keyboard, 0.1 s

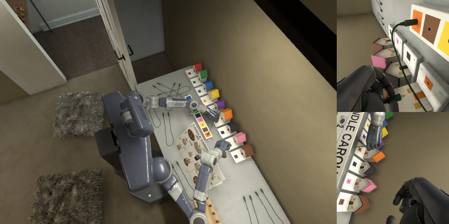R 308 1257 360, 63 77 -9, 14 0 99, 12, tips 17 28 106, 17 66 108, 6 44 74, -10 40 66, -21 39 60. L 337 1501 709, 78 55 31, -38 0 93, 1, tips 18 -34 106, 19 -57 108, 7 -45 65, -10 -42 58, -21 -41 52. Base. Camera 1607, -3 89 45, 100 3 0

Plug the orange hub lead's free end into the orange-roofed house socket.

R> a1 L> a1 x1 B 4 -6 0.0
